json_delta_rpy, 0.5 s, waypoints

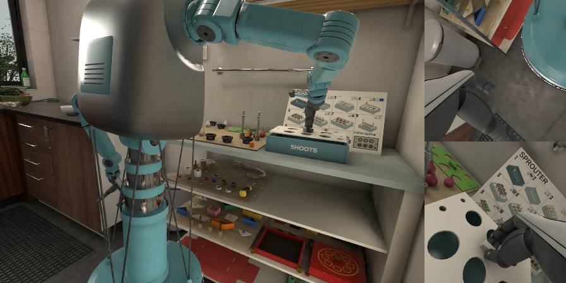R 534 -400 864, 4 0 -100, 97 22 4, 6, tips 17 36 124, 24 57 125, 9 56 125. L 28 340 444, -54 17 -83, -84 -1 54, 96, tips 15 12 123, 21 -106 124, 4 -106 125. Base. Camera -438 -659 1007, 76 61 -23, 63 -78 4

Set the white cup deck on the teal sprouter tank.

{"right": {"position": {"x": 0.1, "y": -0.4, "z": -8.8}, "grip": 0.00, "thumb": {"thumb_x": 0.8, "thumb_y": 24.3, "thumb_z": -10.1}, "index": {"index_x": -2.4, "index_y": -11.0, "index_z": -4.7}, "middle": {"middle_x": -3.8, "middle_y": -15.9, "middle_z": -8.9}}, "left": {"position": {"x": -0.3, "y": 0.1, "z": 0.0}, "rotation": {"roll": 0.1, "pitch": -0.2, "yaw": 0.0}}, "base": {"forward": -0.3, "left": -0.6, "turn_left": 0.0}}
